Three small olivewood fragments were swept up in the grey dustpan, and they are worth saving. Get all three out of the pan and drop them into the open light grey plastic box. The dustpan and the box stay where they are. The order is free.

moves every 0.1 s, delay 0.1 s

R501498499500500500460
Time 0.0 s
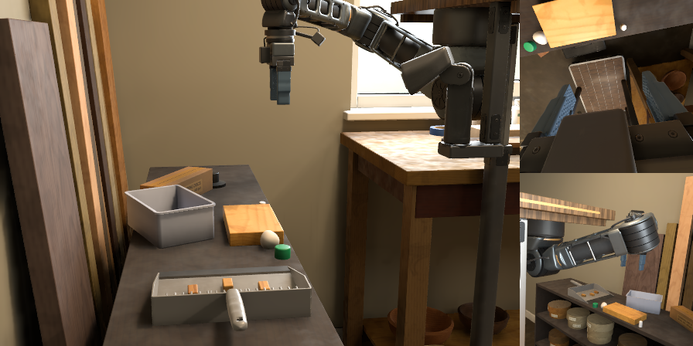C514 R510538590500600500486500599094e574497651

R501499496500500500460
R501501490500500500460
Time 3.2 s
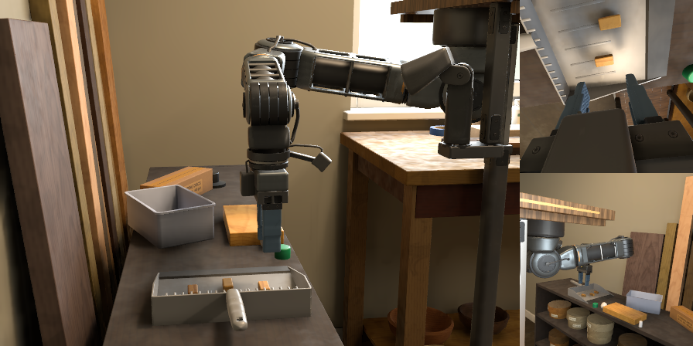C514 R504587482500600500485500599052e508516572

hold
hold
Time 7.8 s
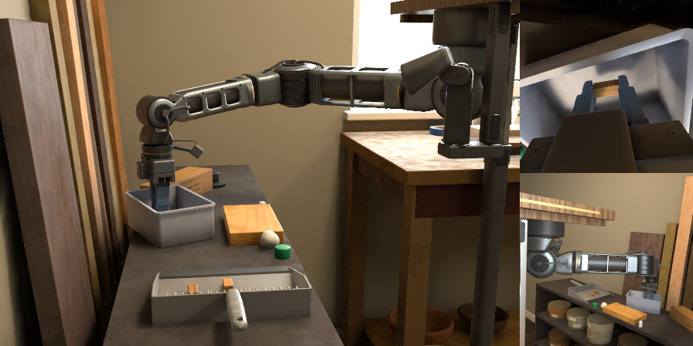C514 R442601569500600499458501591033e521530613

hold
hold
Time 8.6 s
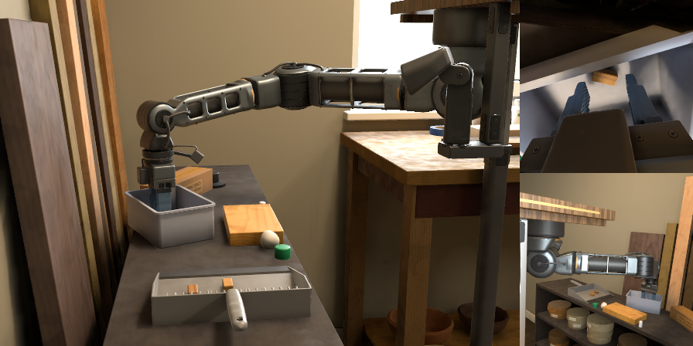C514 R442603569500600499458501591052e521531613

R503469494
R507460487
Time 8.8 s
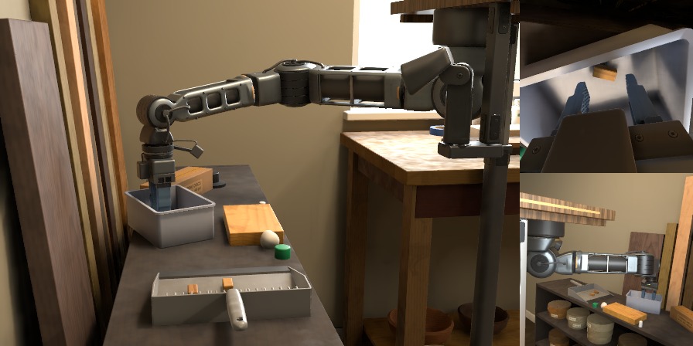C514 R442598568500600499458501591052e521529613

R514457475500501500500
R519463464500503500500
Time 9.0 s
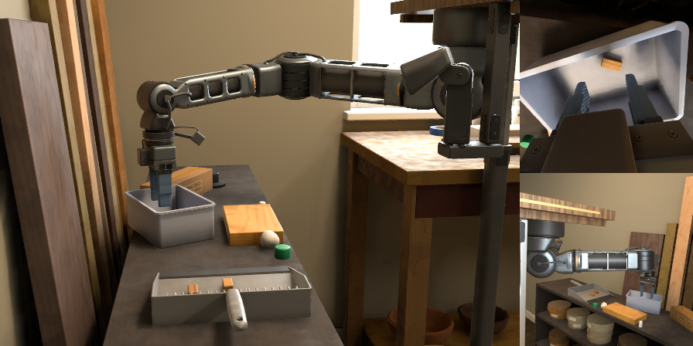C514 R444589565499600499458501591052e521525613

R523475455500504500500
R525486451501504500500
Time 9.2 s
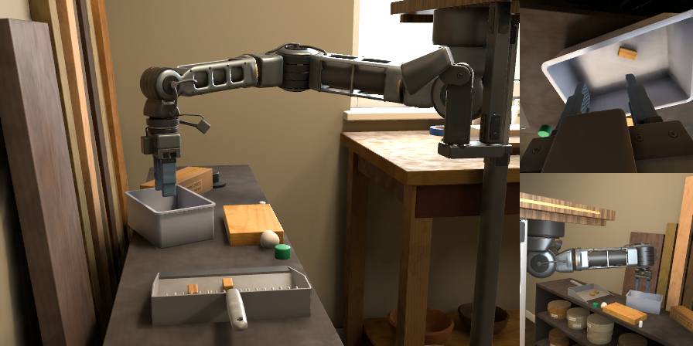C514 R448583557499600499460501592052e521520612

R527495448501505499500
R527499448500505499500
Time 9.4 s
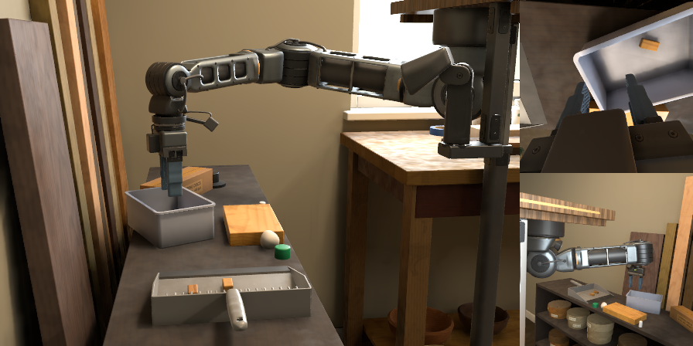C514 R454581546499600500463500593052e520517610

R527502448499505500500
R527503448500505500500
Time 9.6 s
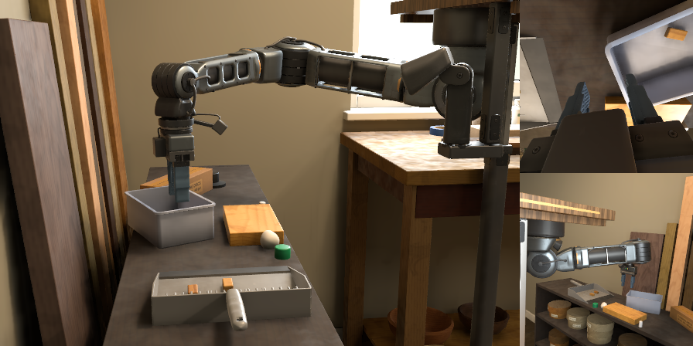C514 R459581535500600500467500594052e518516606

R528503448500505500500
R527503448500504500500
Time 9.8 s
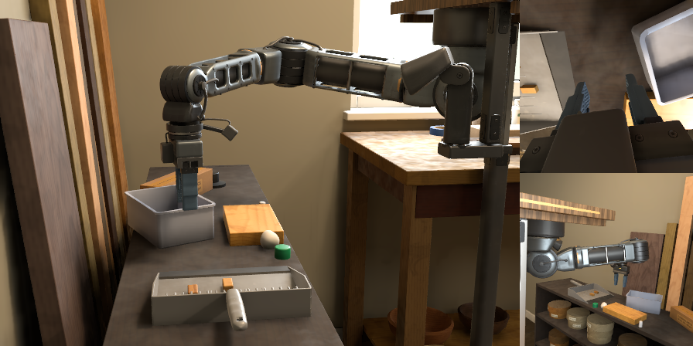C514 R465582524500600500470500595052e516516601

R527503449500504500500
R527503448500505500500
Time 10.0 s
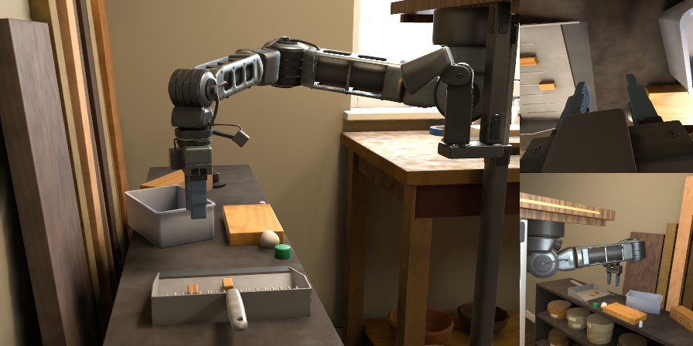C514 R470583513500600500473500596052e513516595

R527505448500505500500
R526507451500505500500
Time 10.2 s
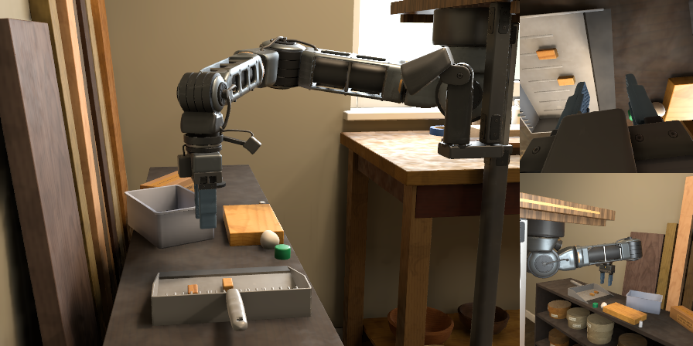C514 R476584502500600501477499597052e511516587

R523509458500505500500
R518511466499504500500
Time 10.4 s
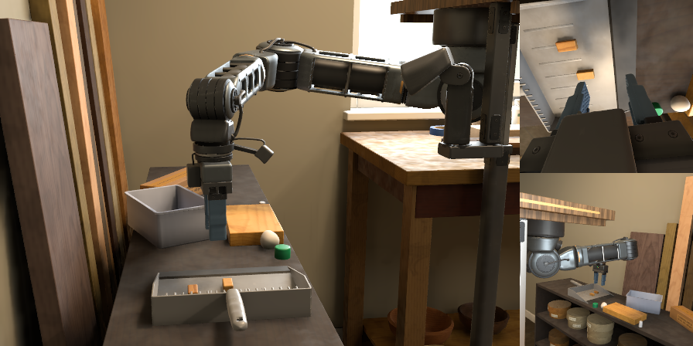C514 R481587492500600501481499598052e509517579

R511511479499503500500
R506509490500503500500
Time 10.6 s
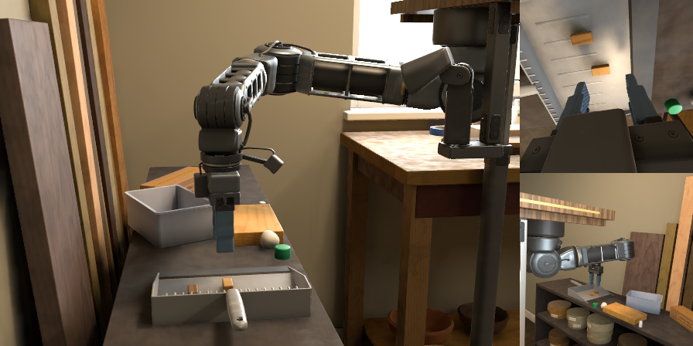C514 R485589486500600500483500599052e508518573

R503504497
hold
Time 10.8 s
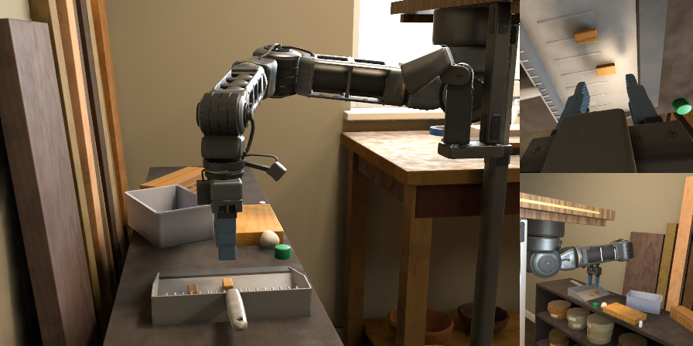C514 R485591484500600501485499599052e508520571

hold
hold
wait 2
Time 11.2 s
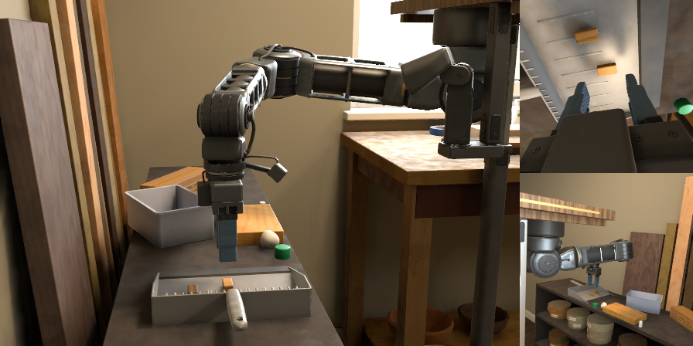C514 R486592484500600501485499599052e508520571

R500499502
hold
hold
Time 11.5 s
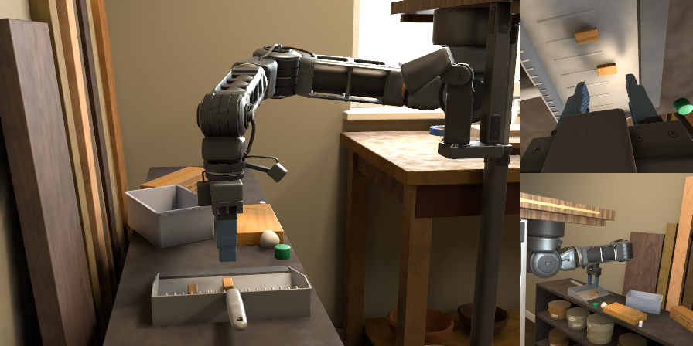C514 R485592484500600501485499599052e508520571

hold
R501503500
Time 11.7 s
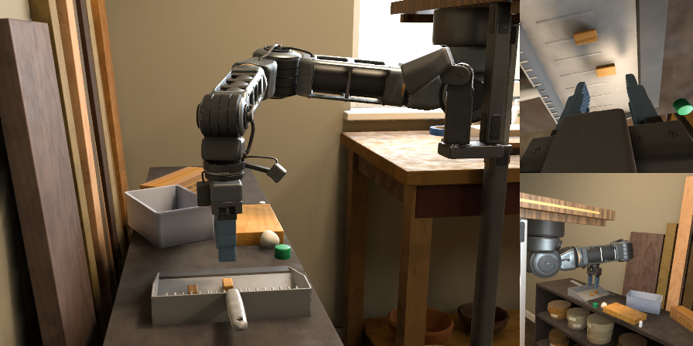C514 R485592485500600500485500599052e508520571

R501509500
R502519500
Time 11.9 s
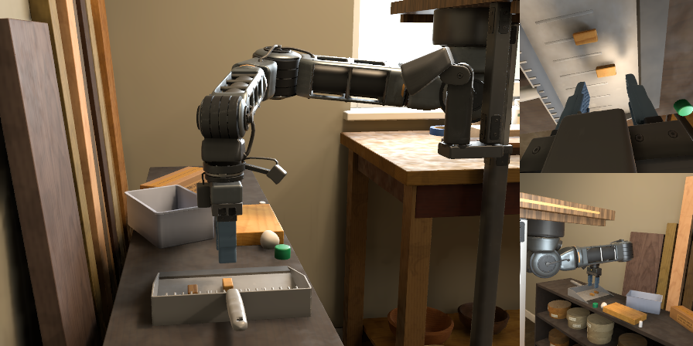C514 R485593484500600500485500599052e508520571

R502524501
R502524501
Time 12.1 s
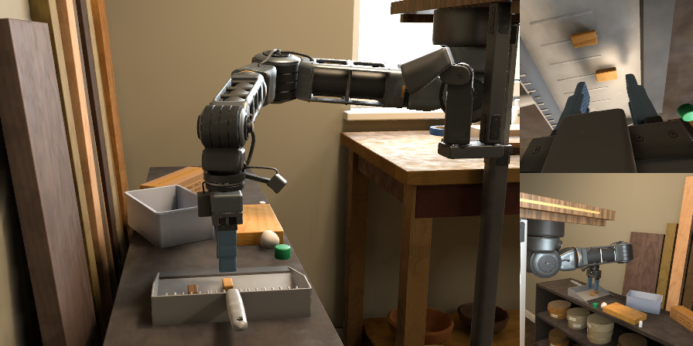C514 R486598484500600501485499599052e507522571

R501519500499500500460
R501513500499500500460
